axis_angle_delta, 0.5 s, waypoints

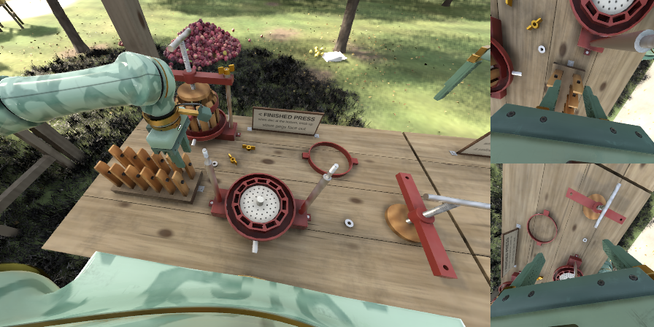R 470 -383 1172, 0 1 -100, -83 -56 0, 110. L 394 221 1012, 1 0 -100, -100 -4 -1, 43. Base. Head 9 54. Camera 137 11 1370, 58 9 -81, 15 -99 0

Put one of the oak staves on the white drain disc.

right position: 0.0 -0.1 0.0; rotation: 0.23 0.95 -0.21 0.2
left position: -2.5 3.6 -3.6; rotation: 0.00 0.36 -0.93 2.2
base: 0.0 0.0 0.0
head: -0.1 0.0
